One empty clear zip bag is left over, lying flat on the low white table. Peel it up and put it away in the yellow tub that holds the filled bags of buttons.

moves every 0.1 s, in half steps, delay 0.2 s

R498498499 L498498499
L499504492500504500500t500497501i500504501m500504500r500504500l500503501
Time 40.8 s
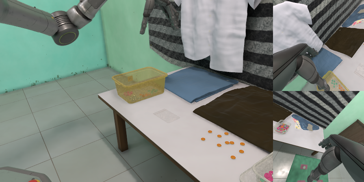C524 R540525245500600500598500521114t518487647i525624648m505625649r485625645l467623622e470515181 L519536483500600500402500479114t518513647i525376648m505376649r485375645l467377622e423529485

L498516480500512500500t500493501i500507501m500507500r500507500l500505503
L498532462500522500500t500490501i500509500m500510500r500510500l500507504
L495546446500532500500t500489500i500509500m500510500r500510500l500506503
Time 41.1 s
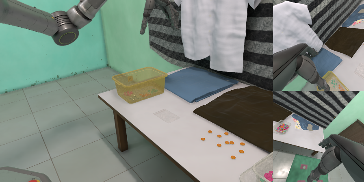C524 R540525245500600500598500521114t518487647i525624648m505625649r485625645l467623622e470515181 L519537482500600500402500480114t518511648i525379649m505378649r485377645l467379623e423529484

L497556435500538500500t500490500i500509500m500511500r500510500l500506503
L496562431500542500500t500490500i500510500m500511500r500510500l500505502
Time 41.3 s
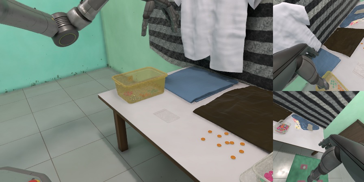C524 R540525245500600500598500521114t518487647i525624648m505625649r485625645l467623622e470515181 L519539480500600500401500485104t518505648i525384650m505383649r485382645l467382625e423530484

L496566431498542499500t500490500i500511500m500511500r500511500l500506502
L497568432498542499500t500489500i500511500m500510500r500511500l500509502
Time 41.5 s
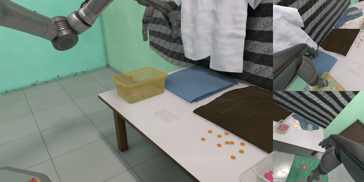C524 R540525245500600500598500521114t518487647i525624648m505625649r485625645l467623622e470515181 L519544474500600500400500498088t518497648i525391649m505392649r485391645l467388628e422536481

L497568435498542499500t500490500i500510500m500510500r500511500l500510501
L497570435500542500500t500491500i500510500m500511500r500510500l500510500
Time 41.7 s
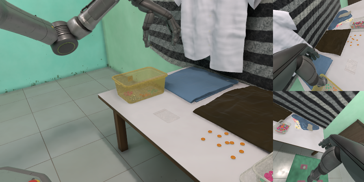C524 R540525245500600500598500521114t518487647i525624648m505625649r485625645l467623622e470515181 L519550468500600500401500510074t518490648i525399649m505399649r485398645l467393629e422541478

L498572438500542500500t500491500i500505500m500505500r500505500l500509500
L496574439500542500500t500498500i500505500m500505500r500505500l500504500
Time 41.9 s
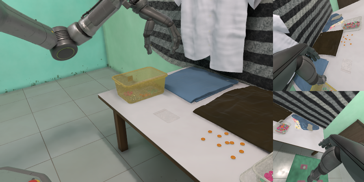C524 R540525245500600500598500521114t518487647i525624648m505625649r485625645l467623622e470515181 L519554464500600500402500519064t518485648i525404649m505403649r485403645l467398630e422543476

L497576442498544499500t500497500r500503500l500504500
L497576445498544499500i500503500m500502500
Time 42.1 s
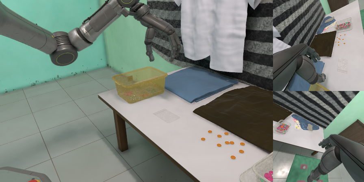C524 R540525245500600500598500521114t518487647i525624648m505625649r485625645l467623622e470515181 L519560459500600501405500531053t518480648i525409649m505409649r485408645l467405630e422547473

L497578448498542499500t500489498i500507499m500503499
L497582451500542500500t500499500i500501500m500501500
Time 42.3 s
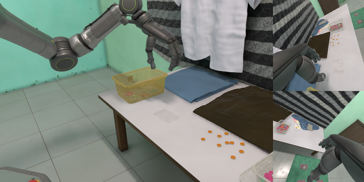C524 R540525245500600500598500521114t518487647i525624648m505625649r485625645l467623622e470515181 L519567454500600501409500542050t518479648i525411649m505411649r485411645l467407630e423552469

L498584456500542500500i500498500m500499500
L498584459500542500500
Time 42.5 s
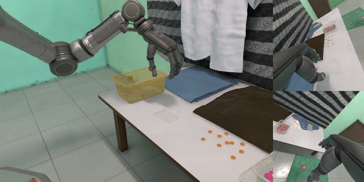C524 R540525245500600500598500521114t518487647i525624648m505625649r485625645l467623622e470515181 L518573449500600500415500553045t518475648i525414649m505412649r485411645l467408630e423555465

L498582465500540500500m500499500
L497578469500538500500
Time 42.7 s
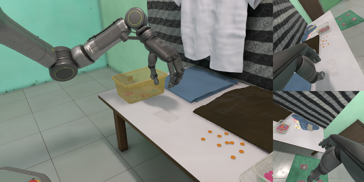C524 R540525245500600500598500521114t518487647i525624648m505625649r485625645l467623622e470515181 L518580446500600500422500563044t518475648i525414649m505413649r485411645l467408630e424559461

L498568477500532500500
L499554483500526500500
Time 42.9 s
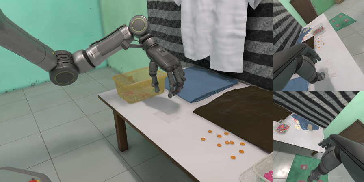C524 R540525245500600500598500521114t518487647i525624648m505625649r485625645l467623622e470515181 L518589442500600500432500573047t518477648i525412649m505412649r485411645l467408630e426562455

L498536490500518500500
L500518494
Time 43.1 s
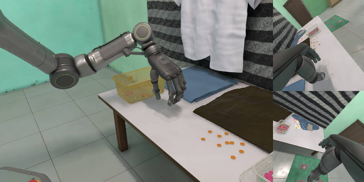C524 R540525245500600500598500521114t518487647i525624648m505625649r485625645l467623622e470515181 L518595440500600500439500579047t518477648i525412649m505412649r485411645l467408630e427564453

hold
hold
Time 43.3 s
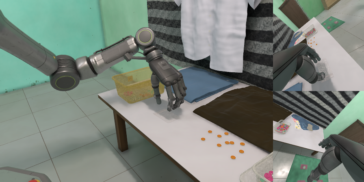C524 R540525245500600500598500521114t518487647i525624648m505625649r485625645l467623622e470515181 L518597439500600500443500582047t518477648i525412649m505412649r485411645l467408630e427564452

hold
hold
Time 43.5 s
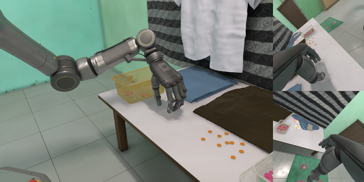C524 R540525245500600500598500521114t518487647i525624648m505625649r485625645l467623622e470515181 L518598439500600500444500583047t518477648i525412649m505412649r485411645l467408630e427564451

hold
hold
L497498500
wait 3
L500502500
